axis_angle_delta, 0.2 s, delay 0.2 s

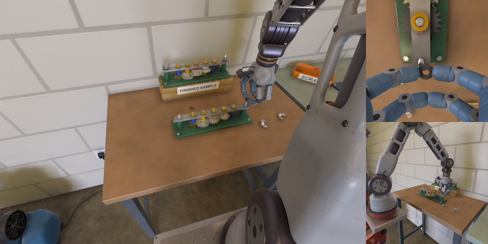R 713 -209 80, 1 -1 -100, 100 1 1, 14, tips 18 -16 131, 18 14 131, -18 7 130, -18 -5 130. Base. Head -15 48. Camera 301 169 497, 65 -18 -74, -26 -97 0

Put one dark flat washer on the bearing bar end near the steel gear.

position: -0.6 0.6 -0.1; rotation: 0.73 0.69 0.00 0.4; gripper: 0.0; thumb: 0.0 0.4 -0.2; index: 0.0 -0.5 -0.2; middle: 0.0 -0.4 -0.2; ring: 0.0 0.4 -0.2
base: 0.0 0.0 0.0
